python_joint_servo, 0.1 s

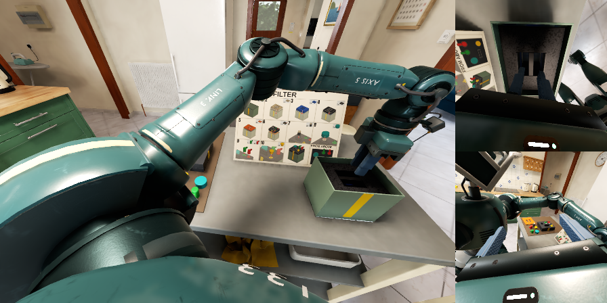R joints 58 29 -6 107 135 -88 137, 332 -126 423, -36 93 -7, 86 36 36, 110. L joints 111 9 -112 64 -63 84 -11, 551 43 163, 0 0 -100, -87 -50 0, 27. Torso joints 356. Base. Head 48 39. Camera 87 64 455, 52 58 -63, 74 -67 0
right.servo_j([1.020, 0.504, -0.096, 1.866, 2.356, -1.543, 2.383])
right.gripper.move(0.110)
left.servo_j([1.933, 0.156, -1.947, 1.110, -1.108, 1.463, -0.186])
left.gripper.move(0.027)
torso.move(0.356)
base.move(0.000, 0.000, 0.000)
head.move(0.836, 0.681)

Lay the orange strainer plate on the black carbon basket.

right.servo_j([1.021, 0.504, -0.096, 1.865, 2.356, -1.543, 2.383])
left.servo_j([1.947, 0.152, -1.949, 1.101, -1.095, 1.474, -0.346])
